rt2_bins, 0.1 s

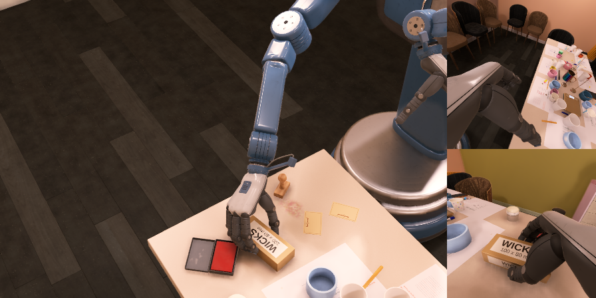R 961 258 35, 5 53 -84, 98 15 16, 72, tips 22 16 177, 30 110 178, 6 108 178, -18 106 173, -37 111 155. L 535 428 369, 65 24 -72, 52 -83 19, 136, tips 21 15 175, 30 -148 177, 6 -149 178, -18 -150 173, -40 -147 146. Camera 1569 1047 1508, -36 -58 -73, -82 57 -5

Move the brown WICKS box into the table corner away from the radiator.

0 127 128 132 128 128 125 149 128 128 128 128 128 128 128 128 128 128 128 128 128 132 128 128 128 128 128 128 128 0 128 128 128 128 128 128 128 128 128 128 128 128 128 128 128
